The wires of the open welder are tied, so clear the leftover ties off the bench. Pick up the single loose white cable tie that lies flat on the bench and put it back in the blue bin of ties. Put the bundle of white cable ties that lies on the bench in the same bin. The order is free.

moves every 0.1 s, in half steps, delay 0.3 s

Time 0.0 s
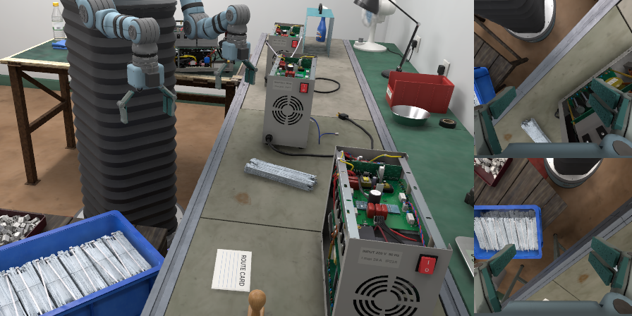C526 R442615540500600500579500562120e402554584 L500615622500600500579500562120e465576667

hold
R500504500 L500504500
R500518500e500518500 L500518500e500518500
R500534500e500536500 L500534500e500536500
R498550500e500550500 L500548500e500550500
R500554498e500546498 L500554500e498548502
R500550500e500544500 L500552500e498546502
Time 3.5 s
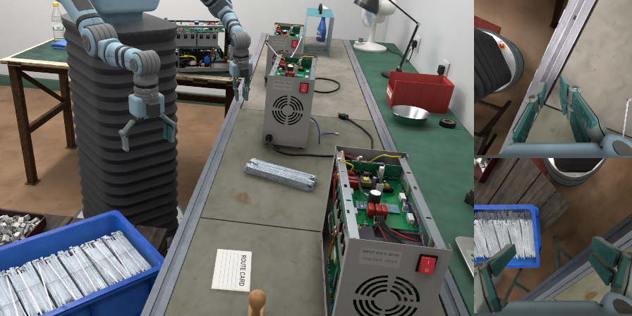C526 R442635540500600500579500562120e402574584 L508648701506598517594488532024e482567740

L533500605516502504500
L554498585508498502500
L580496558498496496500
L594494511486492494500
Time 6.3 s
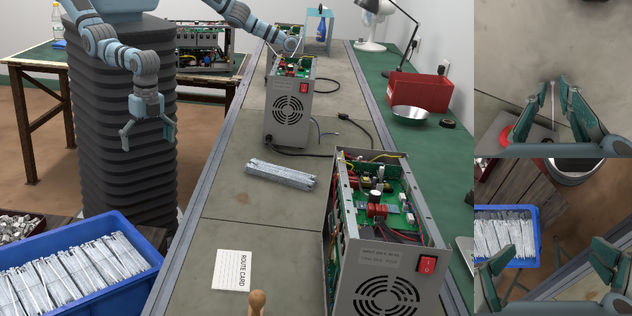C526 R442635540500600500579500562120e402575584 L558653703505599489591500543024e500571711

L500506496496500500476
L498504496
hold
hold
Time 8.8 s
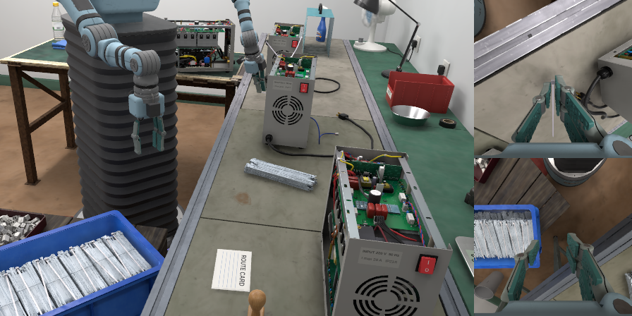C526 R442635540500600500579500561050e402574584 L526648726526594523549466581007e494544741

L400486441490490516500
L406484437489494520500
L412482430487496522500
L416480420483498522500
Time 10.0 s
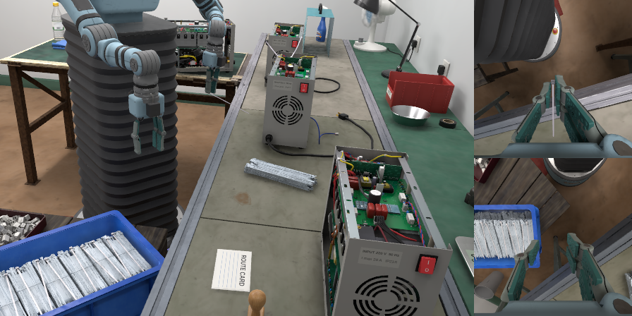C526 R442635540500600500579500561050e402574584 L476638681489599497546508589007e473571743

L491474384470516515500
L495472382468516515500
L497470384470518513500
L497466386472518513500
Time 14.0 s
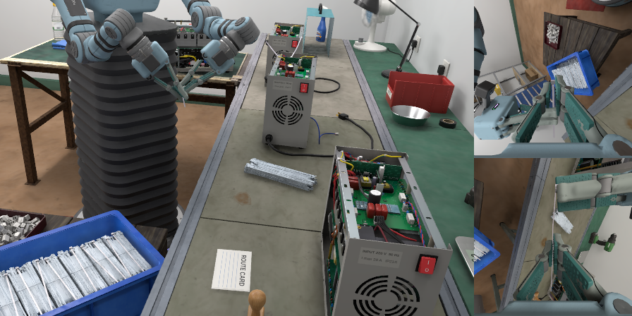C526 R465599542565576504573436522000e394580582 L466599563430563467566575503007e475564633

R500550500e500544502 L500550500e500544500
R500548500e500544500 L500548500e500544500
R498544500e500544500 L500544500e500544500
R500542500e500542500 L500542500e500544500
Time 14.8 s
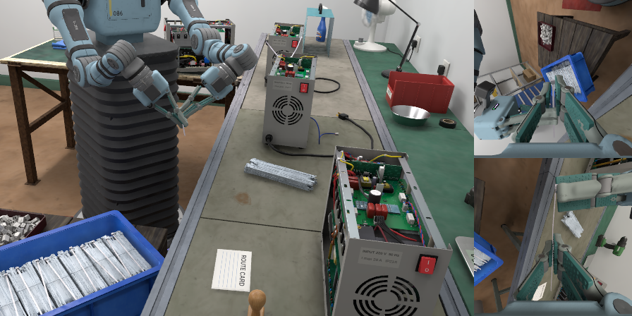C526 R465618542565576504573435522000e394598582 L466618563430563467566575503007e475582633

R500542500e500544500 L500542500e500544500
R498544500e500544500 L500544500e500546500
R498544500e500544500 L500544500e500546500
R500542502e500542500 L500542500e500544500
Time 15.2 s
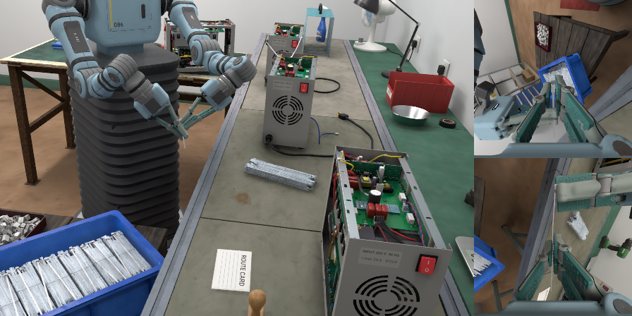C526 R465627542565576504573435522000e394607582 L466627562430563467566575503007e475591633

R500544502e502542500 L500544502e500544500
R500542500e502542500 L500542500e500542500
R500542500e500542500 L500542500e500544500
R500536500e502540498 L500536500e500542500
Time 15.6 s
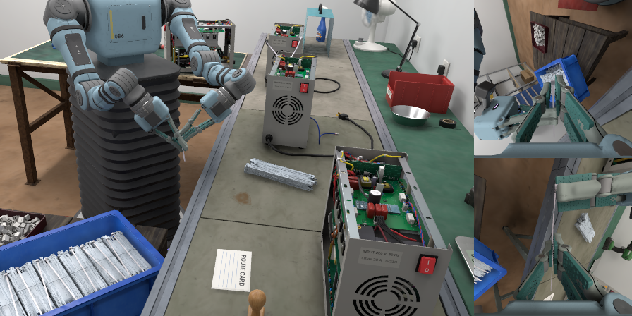C526 R465636542565576504573435522000e394616582 L466636563430563467566575503007e475600633

R500528500e504536498 L500528500e500542500
R500514500e502522498 L500514500e500526500
hold
hold
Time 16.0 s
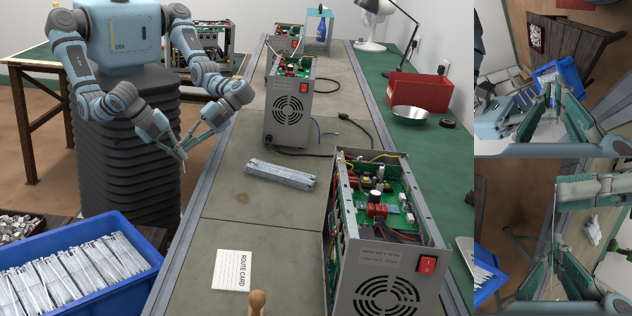C526 R465644542565576504573435522000e394625582 L466644563430563467566575503007e475609633

hold
hold
L500502500500500500540
L500502500500500500540
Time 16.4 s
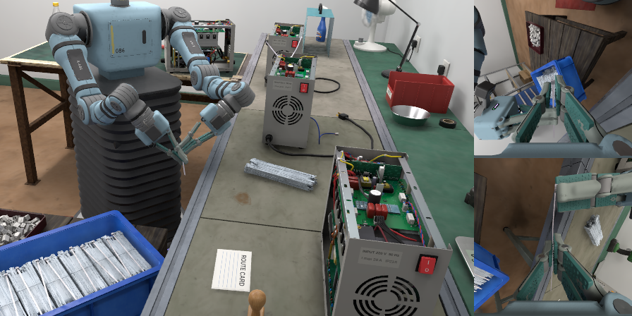C526 R465645542565576504573435522000e394627582 L466645562430563467566575503007e475612633

L500500500500500500540
L500500502500500500540
L500500502500500500540
L500502500500500500540
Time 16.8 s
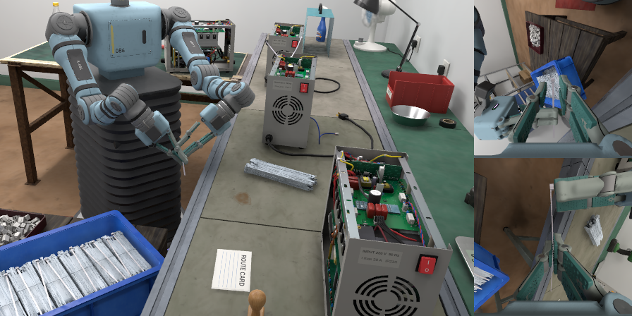C526 R465645541565576504573435522000e394627582 L466645562430563467566575503031e475612633

L498500500500500500529
L498500500
hold
hold
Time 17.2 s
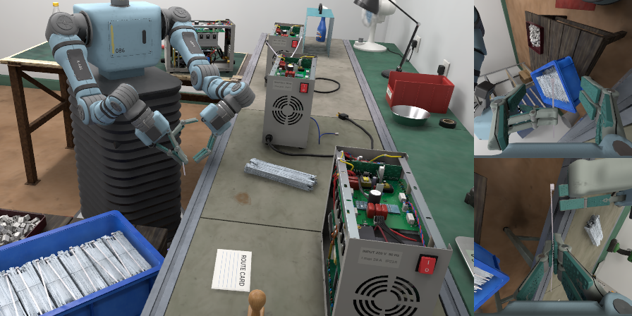C526 R465645542565576504573435522000e394627582 L466645562430563467566575503103e475612633

L502498502
L508486512496500498500
L515470522490498492500
L523464521488490484500
R498500498 L530466509489482478500
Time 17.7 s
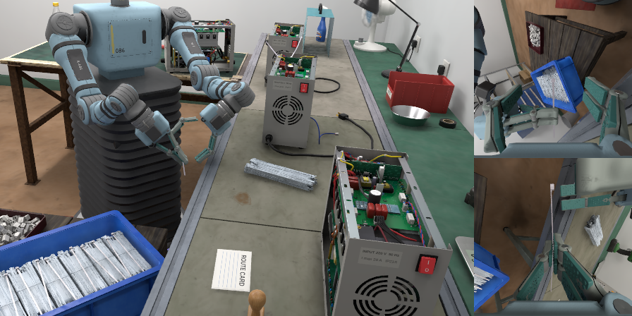C526 R465645542565576504573435522000e394627582 L466645563430563467566575503104e475612633

R489506478500504502500 L545472475493472474500
R481512457504508504500 L560478440495462470500
R468526445508518508500 L574482424495456466500
R457538447508528512500 L580482428495454464500
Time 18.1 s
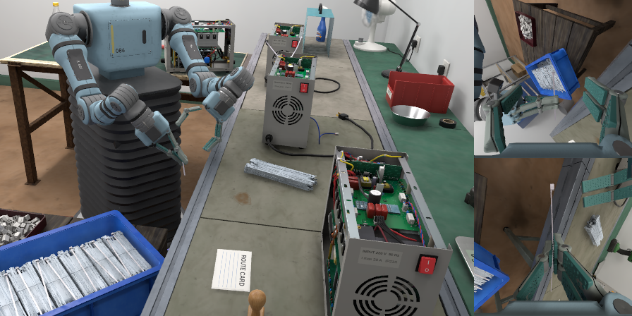C526 R465645541565576504573436522000e394627582 L471638566440567457573568503104e474620637

R447544449510532514500 L590484440497450460500
R443546454510534516500 L599490455501448458500
R441546456510534516500 L603502475507446458500
R441544456508534514500 L602510491509446458500
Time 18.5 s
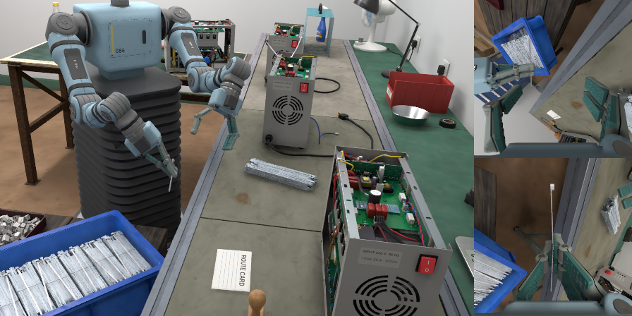C526 R458651530561579500579439507000e390625577 L488634551475577442583548528104e473614633

R437542456508536514500 L598514505511448458500
R435542458508536514500 L588514516513454458500
R431540460508536514500 L571508520511464464500
R429538460506534514500 L550502517507476470500
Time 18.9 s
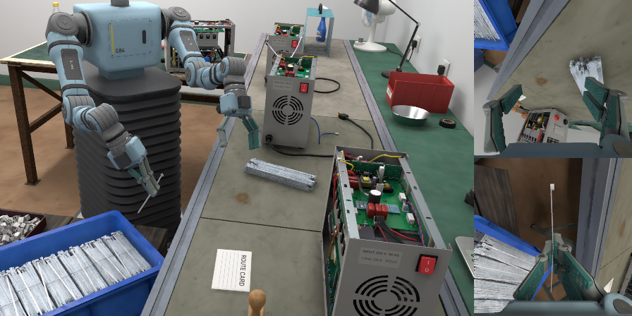C526 R446661521552585493584448483000e385626574 L509636547519582445577522559104e471609628

R427536462506536514500 L528498509504486482500
R425534464504536514500 L508498502502494492500
R421534464504536514500
R419534466504536514500
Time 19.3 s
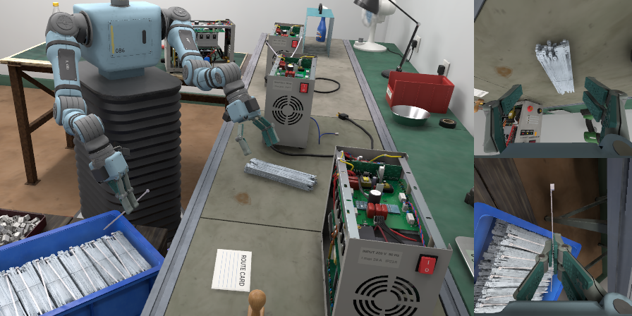C526 R433668513542590488581456462000e379626572 L521637550545578457566503575104e469607627

R423536468502534512500
R429540470502532510500
R445548475500524508500
R470554483500514506500
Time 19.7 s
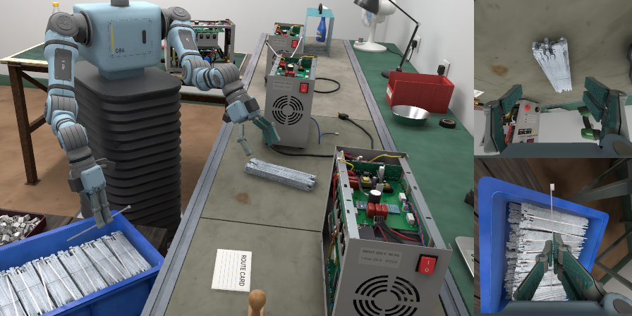C526 R415676505529594482571466438000e373625570 L522637550549577459564500577104e468607626

R488554492498508504500
R498546498
R502528500
hold
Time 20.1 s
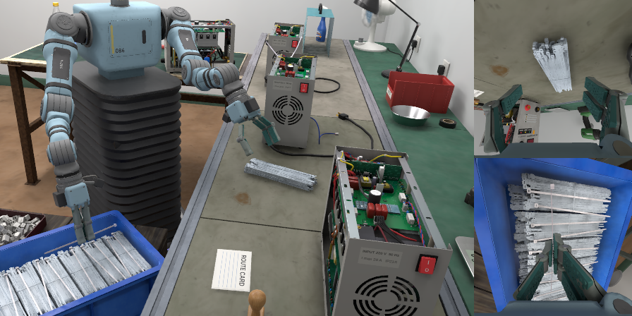C526 R406686500522596480562471428000e371623568 L522637550549577459564500577104e468607626

hold
hold
hold
R500500502
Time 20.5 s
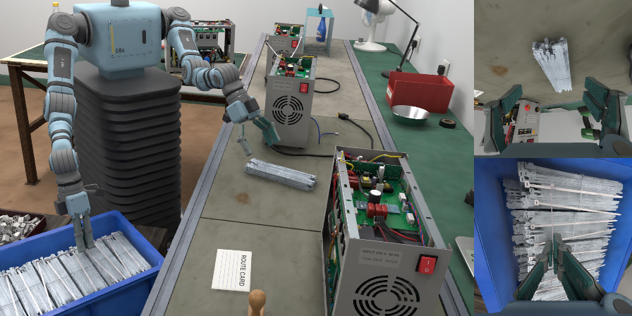C526 R405692500521595478561470427000e373622567 L522637550549577459564500577104e468607626

R500500502500500500534 L504508500
L508524498500500498500
L512538496500498496500
R500496500 L514548494498498496500
R500488500 L514548494498500496500
R502474498502498498500 L512544494498500496500
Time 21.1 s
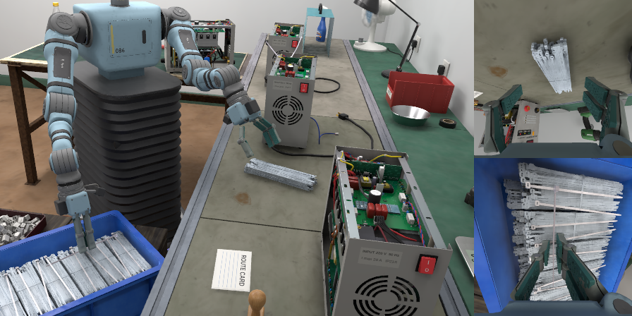C526 R405692500521595478561470427020e373622567 L523639550549577459564500577104e469607627

R502458496502498496500 L508532496
R502438496504498494500
R502428496504498492500
R502424496504496490500
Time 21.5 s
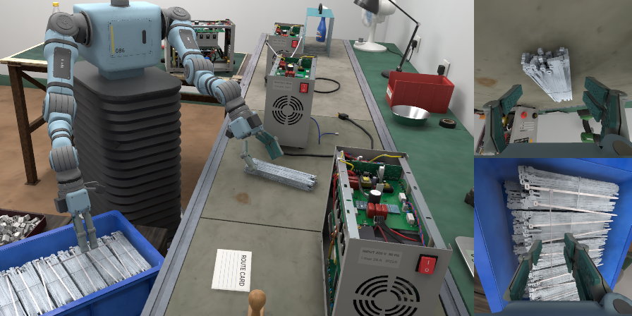C526 R406689500521595479562470427040e373623567 L526649549552575459563498578104e470605627

R502432496506494490500 L500500500
R502448498506494492500
R500464498
R500482500502498498500
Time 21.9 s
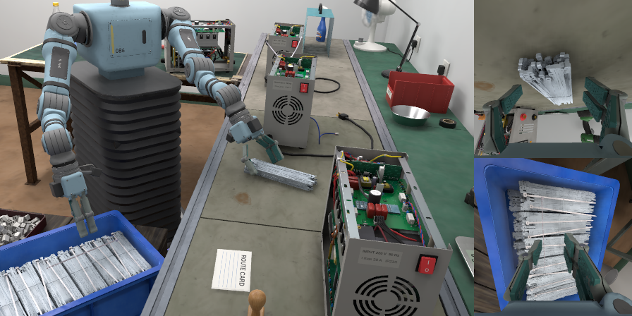C526 R406675499526594481561468428040e369622566 L526651549552575459563499578104e471605627

hold
hold
L500500500500500500460
L500500500500500500460
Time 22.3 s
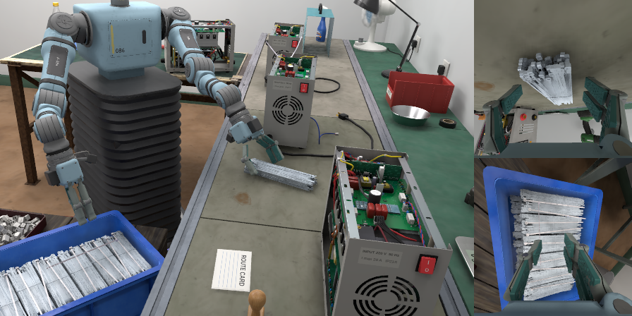C526 R406667499530594483562467429040e367619564 L526651548552575459563499578104e471605626

L500500500500500500460
L500498500500500500460
L500498500500500498460
L500500500500500500460
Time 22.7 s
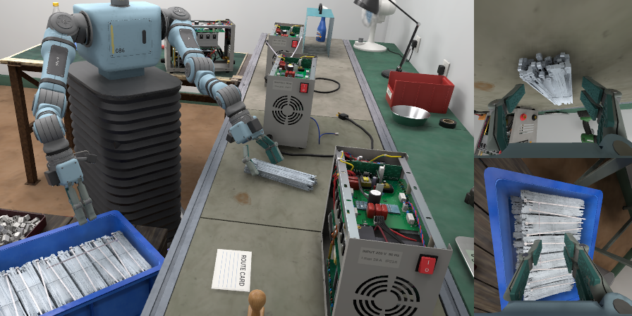C526 R406667499531594484562468429040e367619564 L526651548552575459563499578090e471604626

L498502500500500500460
L500502502500500500490
L500502500500500500490
L500502500500500500490
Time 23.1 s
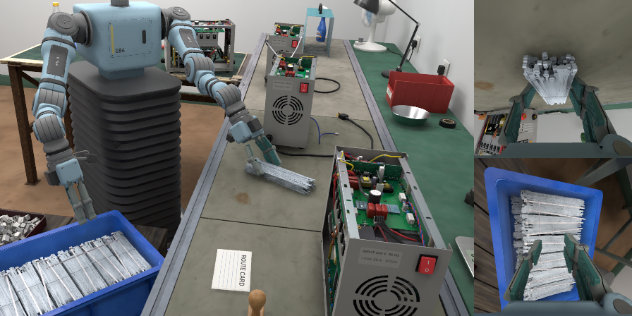C526 R406667499531594484562468429040e367619564 L526651548552575459563498578061e471604626

hold
hold
hold
hold
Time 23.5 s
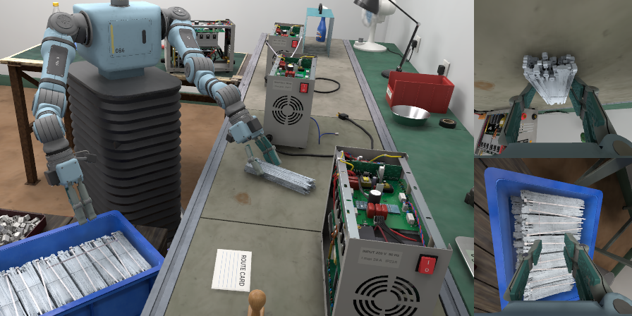C526 R406667499531594484562468429040e367619564 L526651548553574459563498578061e471605626

R500500500500500500540 L500476508502502502500
R500500500500500500540 L496454514504508502500
R500498500500500500540 L488454510508524506500
R504496502500500498540 L478468501512542508500
R524492509504500496526 L474478491512556510500
R549486521510500492500 L470482485508564512500
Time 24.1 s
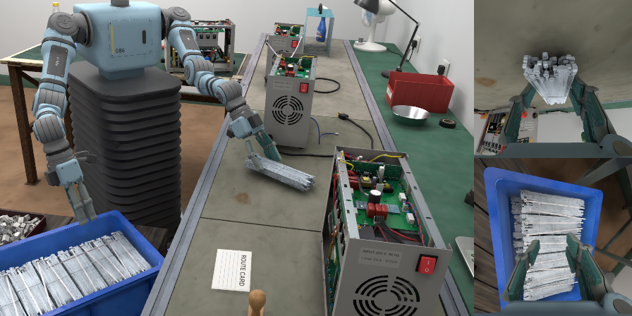C526 R406667499531594484562468429056e367619564 L526646550551576458565498576061e470607627

R575476532516500488500 L466480485504568510500
R587470540518500486500 L460478489500568506500
R591462544518500486500 L454478493498568500500
R589458548520498485500 L450480497498568496500
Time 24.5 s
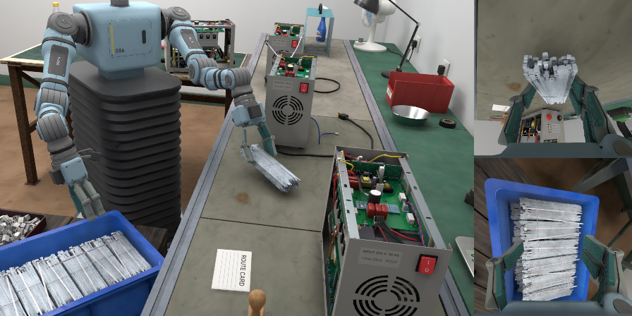C526 R411666501534593487561468428100e370618564 L520642548528582450588498547061e475605629

R589454552520496487500 L442486506502568492500
R585454552520496487500 L438494512502566490500
R582452556520494489500 L434500518504566488500
R578448558520494489500 L433506522506568488500
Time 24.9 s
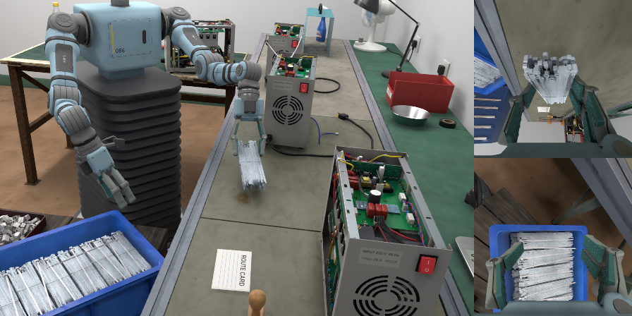C526 R428659508541591497558471424100e380615564 L513638547504582444600499506061e479601629

R576444560518492492500 L433506526504566486500
R572446562518492492500 L439506528502562488500
R568452562518492494500 L453504523502550492500
R566462562516492496500 L464502517502536496500
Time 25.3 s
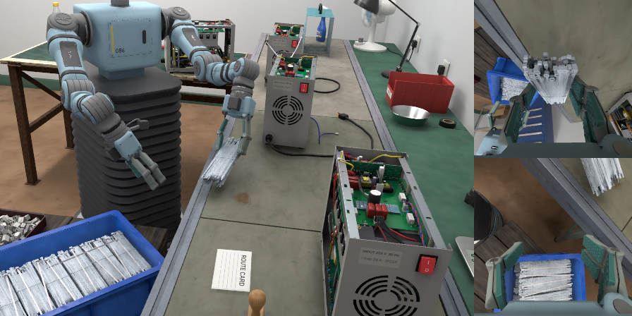C526 R448648521549586513559478422100e390609565 L498638550483585450588491454061e478602629

R559490550512494498500 L482500510500520498500
R549518539508496498500
R537536527 L498498500
R526538517
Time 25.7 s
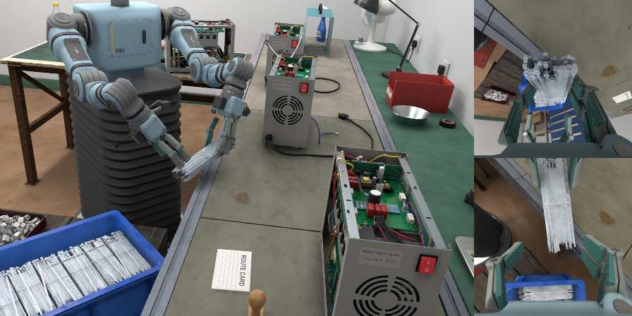C526 R462639534551582525562485423100e399603567 L488639555472587459566486426061e475605628

R514526510
hold
hold
hold
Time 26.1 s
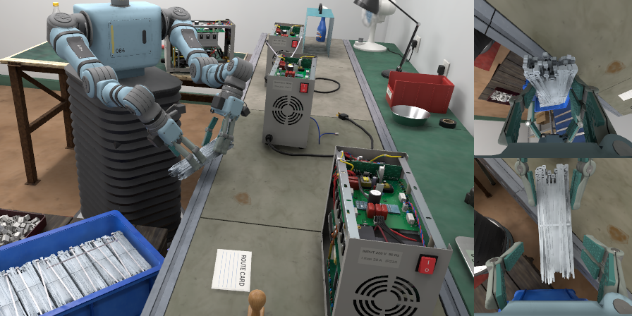C526 R470643540550581530564488424100e404601570 L487639555471587460563486424061e475605628

hold
R500500500498500500460
R500500500498500500460
R500500500500500500460
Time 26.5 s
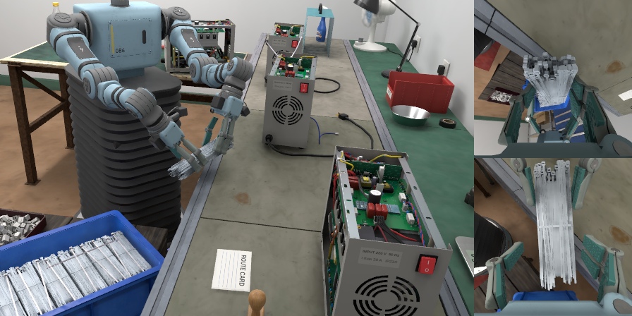C526 R471645541551581529564487424100e404602571 L487639555471587460563486424061e475605628

R500500500500500500460
R498500502500500500460
R498500502502500500490
R500500502502500500490
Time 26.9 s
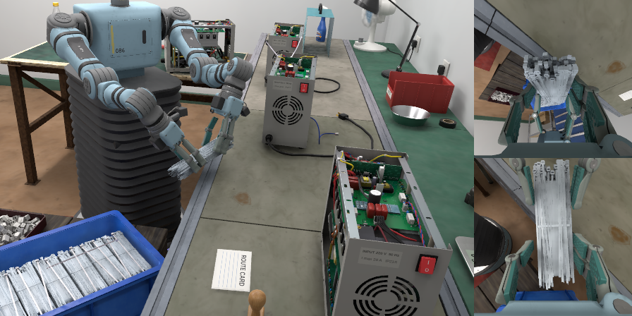C526 R471645540551581528564487424061e404602571 L487639555471587461563486423060e475605628

R500500502500500500490
hold
hold
hold
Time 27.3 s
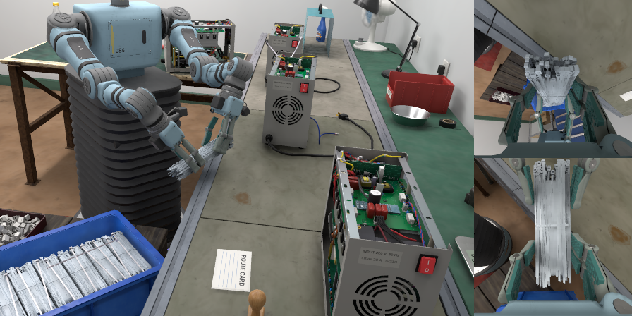C526 R471645540551581529564487424060e404602571 L487639555471587461563486423060e475604628

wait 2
L502500500498498500535
hold
L500500500
hold
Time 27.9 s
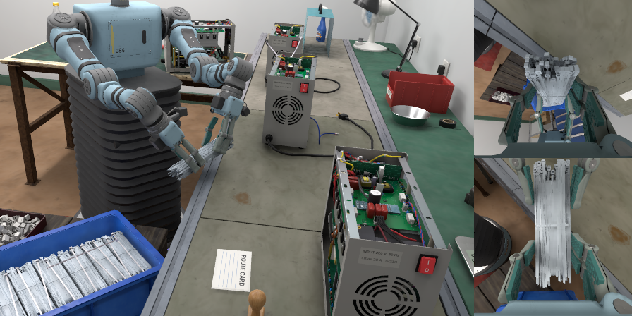C526 R471646540551581528563486424060e404603571 L487639555471587461563486423060e475604628

hold
hold
hold
hold
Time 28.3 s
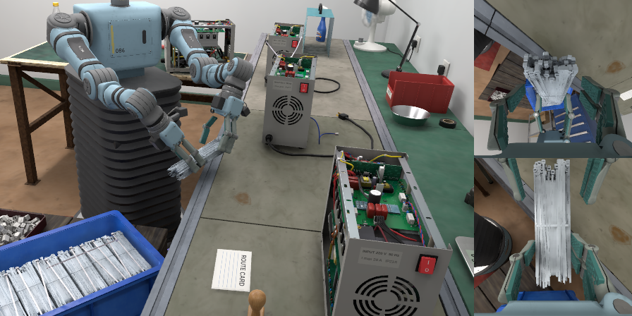C526 R471646541551581528564487424060e404603571 L487639555471587460563486424095e475605628

L504490506
L514474514
L525454521
L533436525498500500500
R490500492500502498500 L528434513498498500500
R469504475496506496500 L520448491496498500500
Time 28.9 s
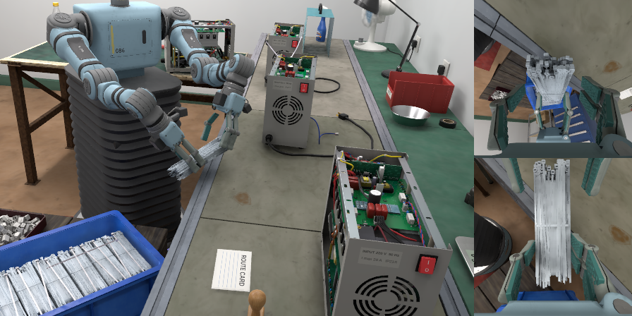C526 R471646541551581528564487424060e404603571 L489636557471587459563485424095e475605629

R447510461498516498500 L510466482
R425518456506530502500 L504484486
R411522460512542508500
R401522471516548514500
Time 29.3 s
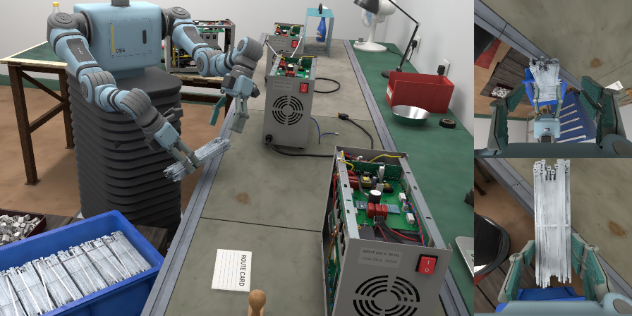C526 R467646537553581525561484422060e402606570 L494624558472586457564484425095e480599629

R395522477518552518500
R395526483518554518500
R399530481516556518500
R405536475514558518500
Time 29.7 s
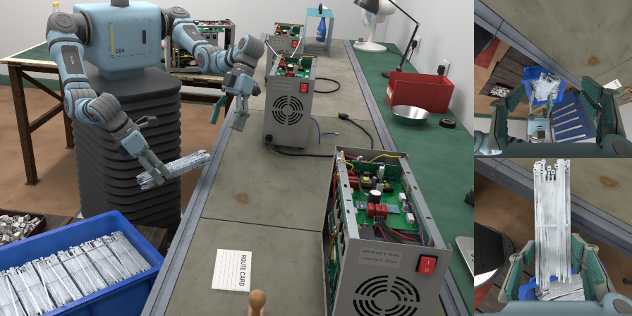C526 R449650530554583515534494406060e388618570 L495623557472586457564484425095e481595628

R413544462512560516500
R425550450508560514500
R430554438504560512500
R436556432500558510500
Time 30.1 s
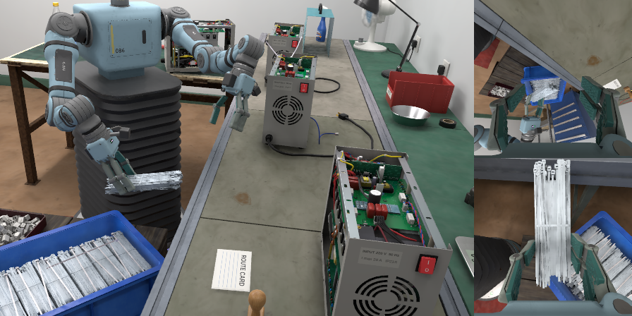C526 R428657525548588502493506400060e373627571 L494623557472586457564484425095e481596628

R438558432498554508500
R434560432496552508500
R432556438492548510500
R430554444492544510500
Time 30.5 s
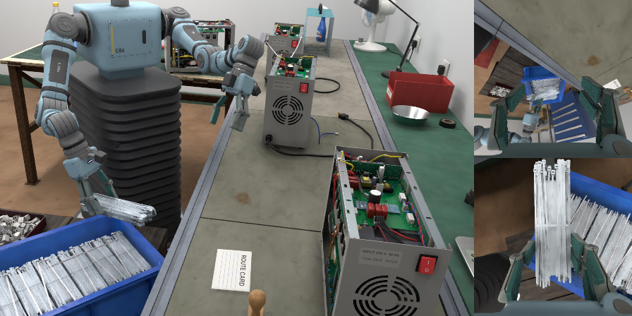C526 R415669512539591488453509412060e365628571 L495623557472586457564483425095e481596628

R441552452492534508500
R457554461494524504500
R471552469494514504500
R481548480
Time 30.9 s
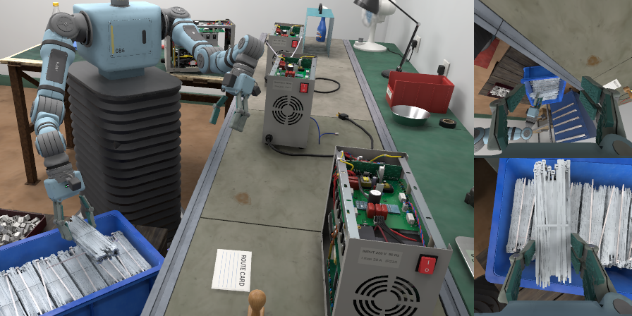C526 R401681499528593476427504432060e363627570 L494623557472586457564483425095e481596628

R492534490496504502500
R498516496
R498508500
hold
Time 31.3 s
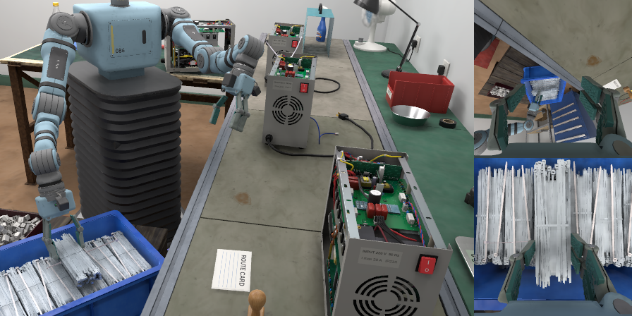C526 R396691494524593472422501438060e366623567 L495623556472586457564483425095e481596628

hold
hold
hold
hold
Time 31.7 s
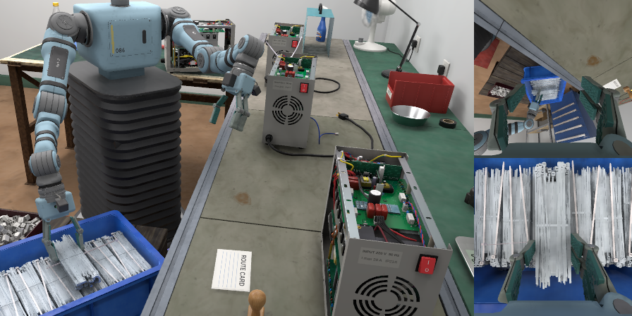C526 R396692493524593471421501439060e366622566 L495623557472586457564483425095e481596628

L498502496
hold
L500500496
hold
hold
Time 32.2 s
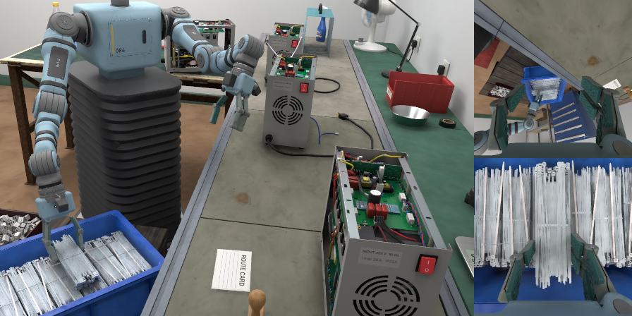C526 R396692493524593471421501439060e366622566 L494623557472586457564483425095e481596628

hold
R498508500500500502530
hold
hold
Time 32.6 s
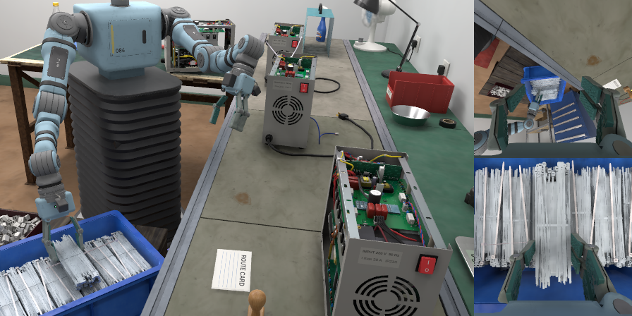C526 R396692493524593471421501439060e366622566 L494623556472586457564483425095e481595628

hold
hold
hold
hold
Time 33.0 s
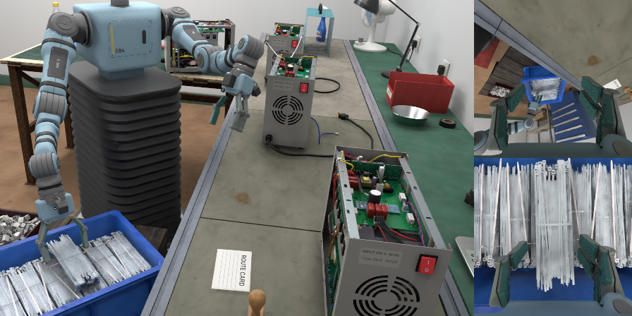C526 R395693493523593471421501439089e367622566 L494623556472586457564483425095e481595628

hold
hold
R500498500
R500492500
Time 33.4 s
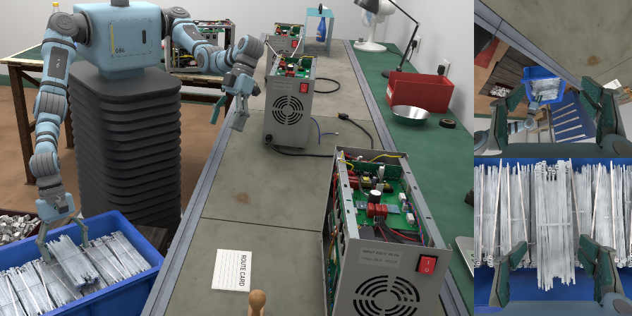C526 R395693493523593471421501439090e367622566 L494623556472586457564483425095e481595628

R500478498
R502462498500498498500
R502446498502498496500
R500430498504496494500
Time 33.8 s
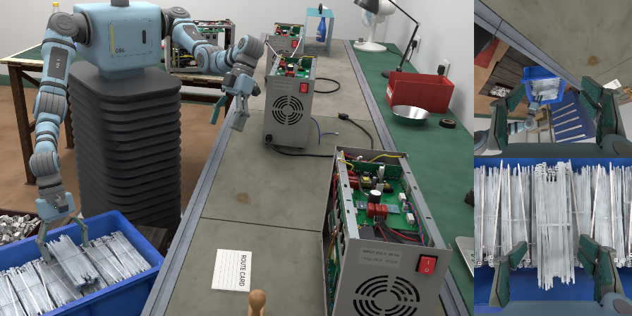C526 R395691493523593471421500439090e367622566 L494623556472586457564483425095e481595628

R500426498504496494500
R500426500506494492500
R500440502
R500456502504496496500
